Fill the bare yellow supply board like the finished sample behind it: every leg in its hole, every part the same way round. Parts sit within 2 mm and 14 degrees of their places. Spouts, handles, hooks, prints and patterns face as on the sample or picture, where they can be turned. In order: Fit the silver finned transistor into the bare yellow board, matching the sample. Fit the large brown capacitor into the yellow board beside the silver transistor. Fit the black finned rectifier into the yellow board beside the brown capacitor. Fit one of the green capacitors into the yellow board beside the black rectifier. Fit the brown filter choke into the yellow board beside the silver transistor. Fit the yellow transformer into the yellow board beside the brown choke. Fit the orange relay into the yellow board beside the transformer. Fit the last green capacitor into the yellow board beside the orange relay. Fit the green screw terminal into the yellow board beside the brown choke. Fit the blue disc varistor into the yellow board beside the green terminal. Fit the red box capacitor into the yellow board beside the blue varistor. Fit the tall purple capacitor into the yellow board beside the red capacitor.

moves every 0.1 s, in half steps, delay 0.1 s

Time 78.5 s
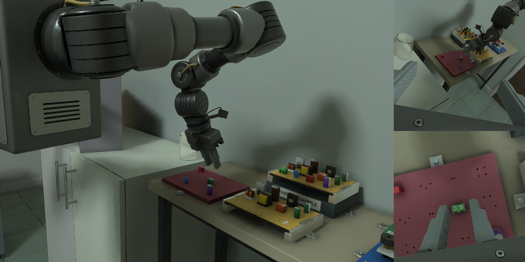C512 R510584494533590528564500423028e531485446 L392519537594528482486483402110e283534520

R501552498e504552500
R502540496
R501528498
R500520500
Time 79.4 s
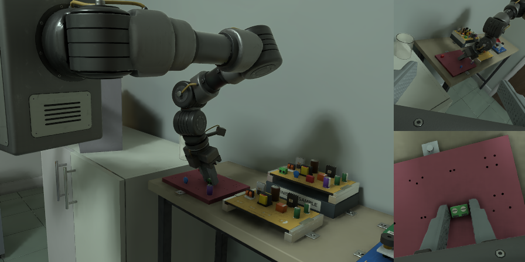C512 R510596494533590528564500424028e530498448 L393519537594528482486483402110e283534520

hold
hold
hold
R501500498500500500495
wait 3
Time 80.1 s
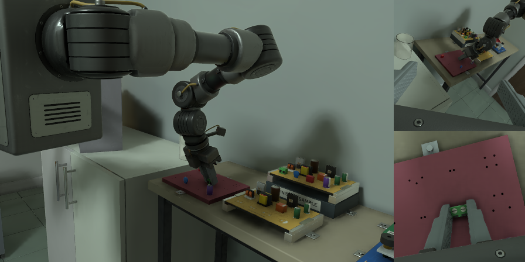C512 R510595494533590528564500423021e530498448 L393519537594528482486483402110e283534520

R500482500
R500460500
R500434500
R502420492
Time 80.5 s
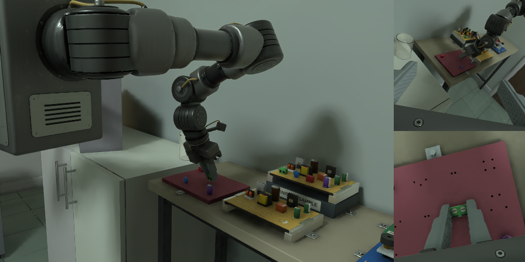C512 R510590494533590528564500424021e530495448 L393519537594528482486483403110e283534520

R519428453
R537448411
R550474384e558474401
R555490375e557486390
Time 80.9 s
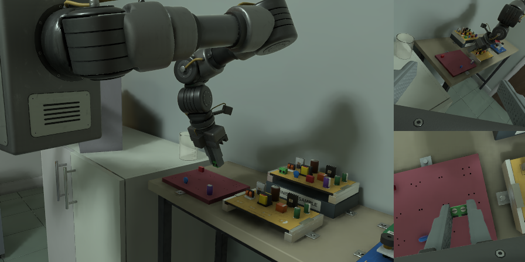C512 R515577483533590528565500424021e535484439 L392519537594528481486483403110e283534520

R551508378
R547520387
R534538418
R521556448
